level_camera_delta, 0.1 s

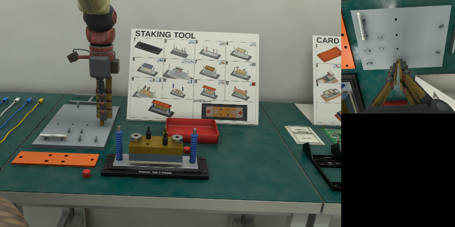R -180 396 919, 0 100 0, 1 0 100, 3. Camera 1246, 2 39 92, 100 -4 0

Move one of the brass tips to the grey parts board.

R500502499500500500515
